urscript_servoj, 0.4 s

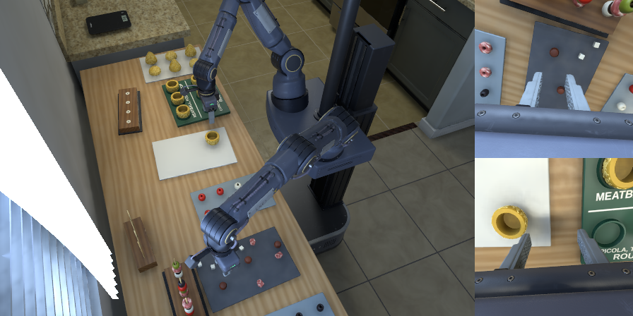R joints 2 30 18 109 -36 53 39, 425 -151 90, 0 -1 -100, -1 -100 1, 67. L joints 21 56 -11 22 -9 93 -17, 599 507 166, 0 0 -100, 19 -98 0, 33. Torso joints 536. Base. Camera 716 932 1191, -22 -59 -78, -93 36 0
servoj([0.0319, 0.5196, 0.3073, 1.9085, -0.6340, 0.9307, 0.6856]) # right
rq_move(99) # right
servoj([0.3648, 0.9725, -0.1966, 0.3847, -0.1518, 1.6297, -0.2914]) # left
rq_move(178) # left
set_torso([0.536])
set_base([0.000, 0.000, 0.0000])

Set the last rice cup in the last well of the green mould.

servoj([-0.1271, 0.6802, 0.2914, 1.8205, -0.6636, 0.9131, 0.8527]) # right
servoj([0.3647, 0.9713, -0.1964, 0.3864, -0.1516, 1.6297, -0.2914]) # left
set_base([0.000, 0.000, 0.0001])
